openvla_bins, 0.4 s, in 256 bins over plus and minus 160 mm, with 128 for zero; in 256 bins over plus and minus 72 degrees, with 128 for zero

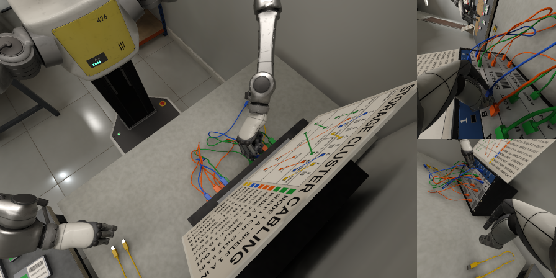R -319 286 695, 26 33 91, 97 -5 -25, 8, tips 16 34 134, 17 68 135, 7 47 80, -11 43 71. L 164 50 754, 42 76 50, 75 -60 27, 10, tips 16 -32 134, 16 -70 135, 7 -47 74, -11 -45 65. Base. Camera 941, -1 -38 -93

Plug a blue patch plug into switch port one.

128 128 128 128 128 128 20 128 128 128 128 128 128 128 128 128 128 128 128 111 98 120 128 127 126 21 128 128 128 128 128 128 128 127 131 128 130 131 128 128 128
